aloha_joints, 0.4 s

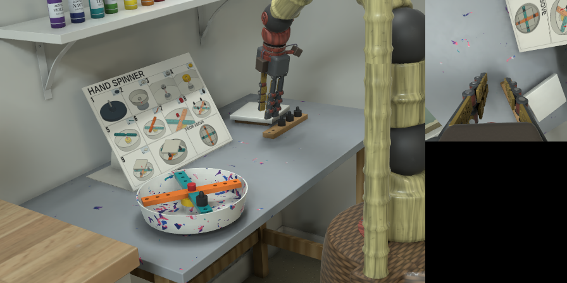R joints 21 2 30 92 4 42 -102, 593 -198 123, 24 -5 -97, 95 -19 24, 36. Torso joints 25. Base. Camera -615 1110 703, 70 -63 -35, -69 -72 -8
[0.366, 0.042, 0.516, 1.605, 0.070, 0.737, -1.785, 0.27, 0.025, 0.000, 0.000, 0.000]

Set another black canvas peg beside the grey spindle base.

[0.451, 0.351, 0.419, 1.305, 0.011, 0.987, -1.742, 0.27, 0.025, 0.000, 0.000, 0.000]
